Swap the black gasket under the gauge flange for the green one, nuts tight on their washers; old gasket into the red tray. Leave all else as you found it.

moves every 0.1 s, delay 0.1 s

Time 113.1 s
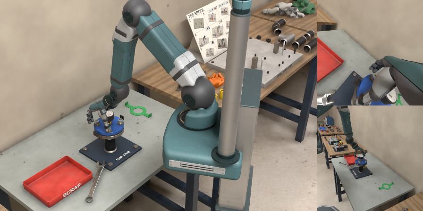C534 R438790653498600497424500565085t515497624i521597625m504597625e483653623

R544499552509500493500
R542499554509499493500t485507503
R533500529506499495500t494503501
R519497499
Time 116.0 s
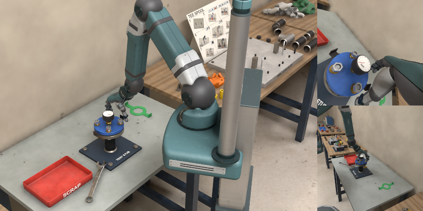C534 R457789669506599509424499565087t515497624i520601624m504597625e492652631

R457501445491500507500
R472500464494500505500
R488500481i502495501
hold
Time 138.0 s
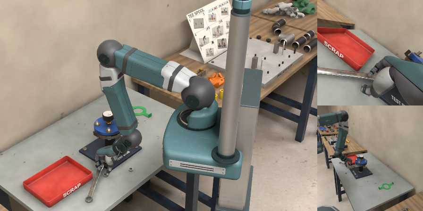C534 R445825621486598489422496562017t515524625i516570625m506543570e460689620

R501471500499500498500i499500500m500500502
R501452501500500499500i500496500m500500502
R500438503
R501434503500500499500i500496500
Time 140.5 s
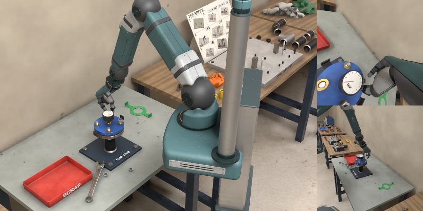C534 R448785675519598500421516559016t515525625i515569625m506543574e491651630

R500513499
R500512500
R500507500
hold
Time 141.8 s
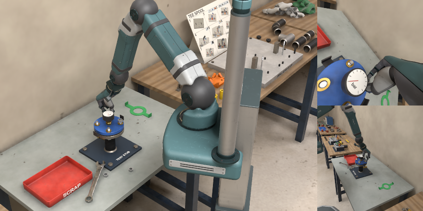C534 R448790675519598500421516559007t515531625i516563626m506543574e489655633

Rt501511496i501490496m500500497
R500500499500499500500t501515495i502486495
R500500499503493498500m500500497
R499500498507486497500m500500497
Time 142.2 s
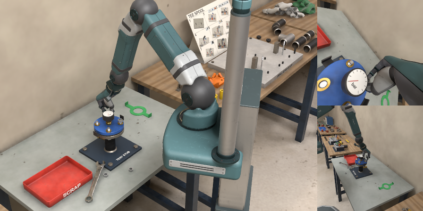C534 R448790675519598500421516559005t515532624i515562625m507543572e489655633

R499500497509482496500m500500497
R499500497509482496500m500500497
R500499498506489497500
R500498499m500500497
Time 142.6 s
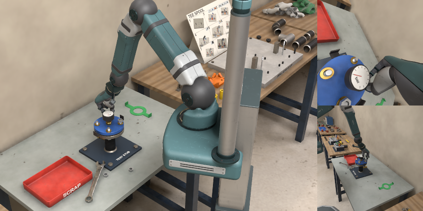C534 R448790675523596515410515542005t515532624i515561625m507544569e489655632

R500498499501499500500
hold
R500500500500500500500t502513496m500500497
hold
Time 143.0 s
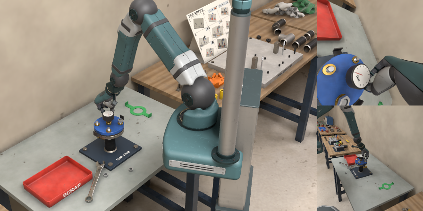C534 R448790675523596519409514538005t515532624i515561625m507544566e489654631

hold
Rm500501498
hold
hold
R500495500
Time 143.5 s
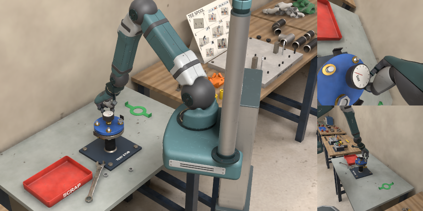C534 R448790675523596519409514538005t516532624i515561625m507544563e489654631

R502491501500501500500
R510491506500504502500
R522496513501509503500
R537500524502515506500
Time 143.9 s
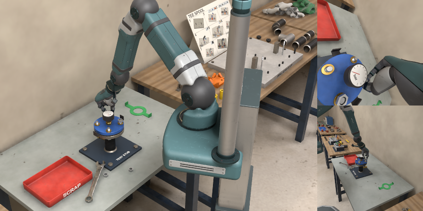C534 R449787675522596518410514541005t516532624i515561625m507545562e490652631

R547506530503519507500
R547522530503519507500
R539541524503515506500
R525557516502510503500
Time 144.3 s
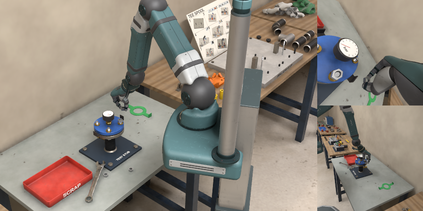C534 R465790686517597516421504561005t516532624i515561625m507545562e497654638

R514565509501505502500
R508564505501502501500
R505559503501501501500
R503545501
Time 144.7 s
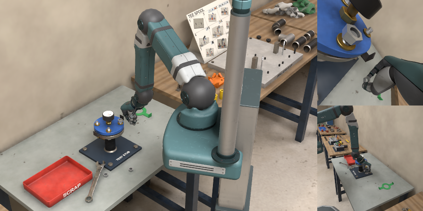C534 R472815690516597516427500568005t516532624i515561625m507545562e495676652

R502531500
R501515500500500500500
hold
hold
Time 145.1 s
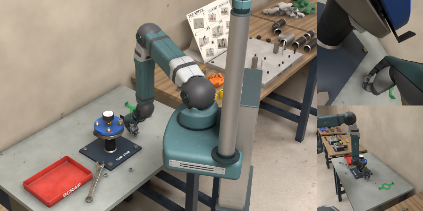C534 R473829691516597517428500569005t516532624i515561625m507545562e493689656

Rt500510497i501490497
Rt500503499i500496499
Rt500499500i500501500
Rt500497500i500503500
Rt500495500i500505500
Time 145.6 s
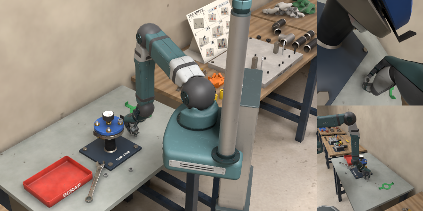C534 R473829691516597516428500569007t516531624i515562625m507545562e493689656

Rt500496500
Ri500504500
Ri500503500
R500499500
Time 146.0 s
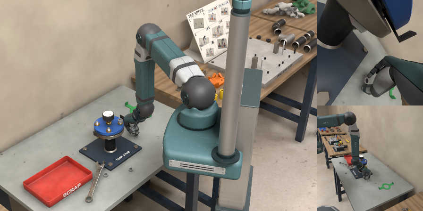C534 R473829691516597516428500569013t516527624i515566625m507545562e493689656

R500492500
R499482499500501501500m500499502
R498467497499503503500m500499506
R497455493498505504500t500499500
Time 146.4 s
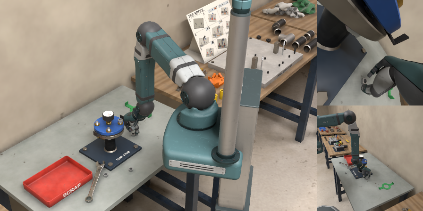C534 R473825690515597516428500569015t515527624i515568625m507545563e494686655

R496445490497507506500m500500506
R496440487496508507500m499500506
R494439483495510509500m499500505
R493443479494513512500m500499503
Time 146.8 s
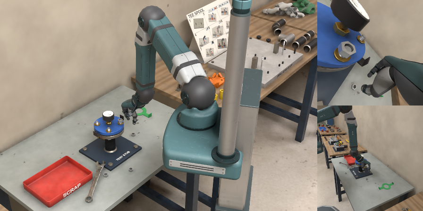C534 R471805686509599512434497575015t515526624i515568625m507543570e497666647

R490459472491517516500m500500502
R488476466489521519500
R487490465488521520500
R488496468489519518500
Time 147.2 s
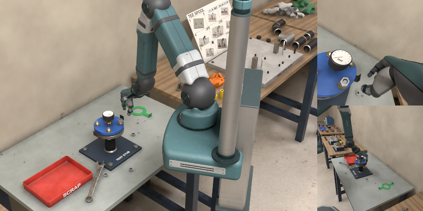C534 R467787675489599501454494589015t515526624i515568625m506543573e499651636

R491499475491514514500
R493499482493509509500
R496499490496505505500
hold
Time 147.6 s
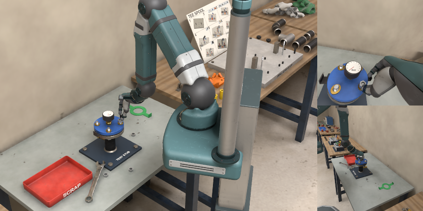C534 R462785664468594493475499597015t515526624i515568625m506543574e496650633

hold
hold
R500505500
R500510500
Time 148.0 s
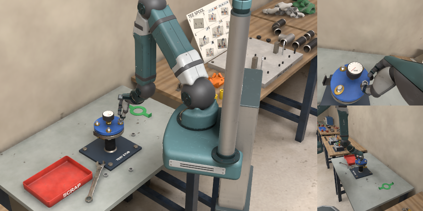C534 R462785663466594492477500597015t515526624i515568625m506543574e496650632

R499513500
R499511500
R500507500
hold
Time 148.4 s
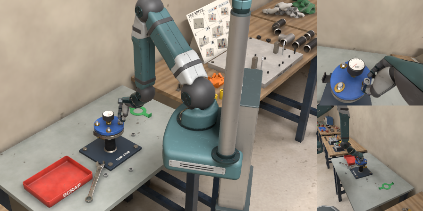C534 R462790663466594492476500597015t515526624i515568625m506543574e494654635

hold
hold
Rt500504500i500496500
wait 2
Rt500503500i500496500
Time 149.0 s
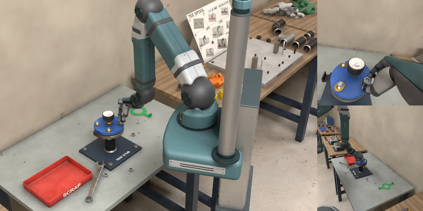C534 R462790663466594492476500597010t516529624i516565625m506543574e494654636

Rt500503500i500496500
Ri500496500
Rt499498500i500495500
Rt500503499i500496499
Rt500509497i501491497m500500497
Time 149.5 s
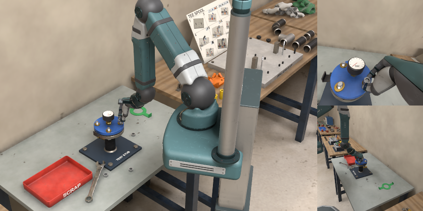C534 R462790663466594492476500597007t515530624i515562626m506543574e494654635

Rt501515495i502488495
R499500500501496497500t502514496m500500497
R498499500503490492500t502514496i502488496m500500497
R497499500504485489500m500500497
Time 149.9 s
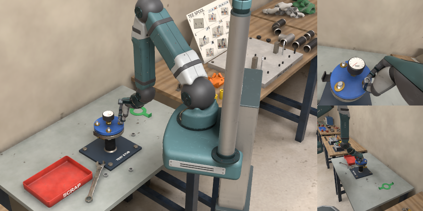C534 R462790663468594492475499597005t515532623i516560625m506543571e494654635

R497499500504484488500m500500497
R498498500504487490500m500500497
R499497500502493495500
Rm500500497
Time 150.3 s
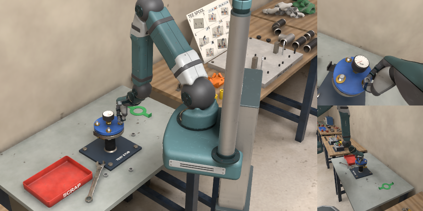C534 R461790663484598493456499590005t515532624i516561625m506544568e494652633

R500499500
Rm500500497
hold
hold
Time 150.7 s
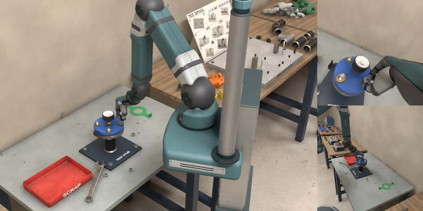C534 R461789663485599493454500589005t515532624i516561625m507544564e494651633

Rm500501499
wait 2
R500495500
R502490500
R511487503500504501500
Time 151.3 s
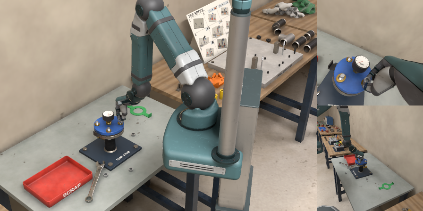C534 R461789663485599493454500589006t515532624i516561625m507545563e494651632

R524488506499509502500
R540495511499515504500
R551507513499519504500
R546530512499518504500
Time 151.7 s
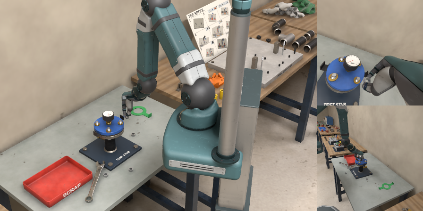C534 R470785666482598494465499594006t515532624i516561625m507545563e501647632

R534551509499513503500
R523564507499509501500
R518566506500507501500
R515563504500505501500
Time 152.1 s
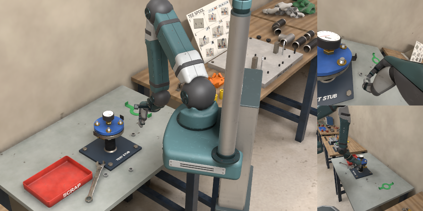C534 R484802669476597496484500599005t515532624i516561625m507545563e502664649

R513557502500504501500
R509543502500503501500
R505529501
R502514501
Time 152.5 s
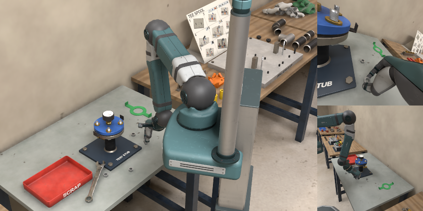C534 R489825670475597498491500600005t515532624i516561625m507545563e501689659

R501505501501500500500
hold
hold
Rt502510498i502490497
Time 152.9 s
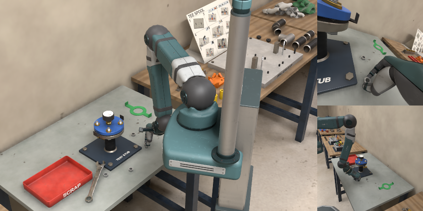C534 R489829671475597499491499600005t515532624i516561625m507545563e501693661

Rt501503499i501497499
Rt500499500i500501500
Rt500497500i500503500
Rt500496500i500504500
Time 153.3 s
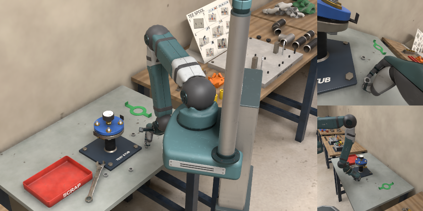C534 R489829671475597499491499600008t515531624i516562625m507545563e501693661

Ri500503500
Ri499503500m500499502
Rt500498500i499503500m500499506
R500498500m500498507
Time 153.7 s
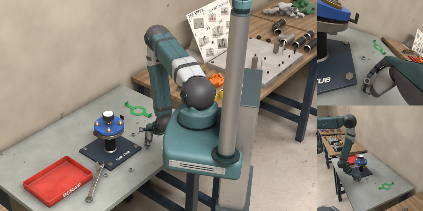C534 R489829671475597499491499600013t515527624i516566625m507544564e501693661

R500490500m500499505
R500483500m500500502
R500486500m500500502
Rm500500502
